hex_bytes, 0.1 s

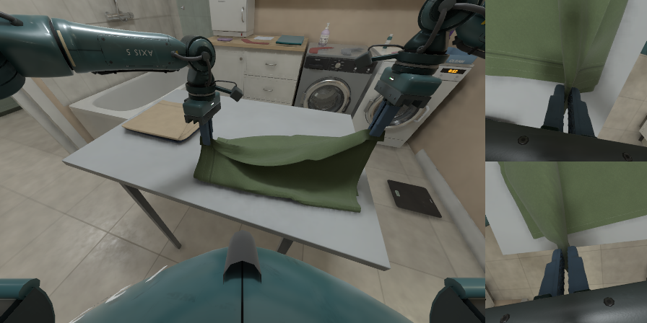R 313 215 324, -3 100 -9, 27 10 96, 7. L -101 287 379, -3 100 -9, -29 -10 -95, 7. Base. Head 0 45. Camera 1196, 0 71 71, 100 0 0

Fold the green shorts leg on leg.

80485283280E80C7FEEDA7FE7D180E7F07F97F0EE5800800800800800
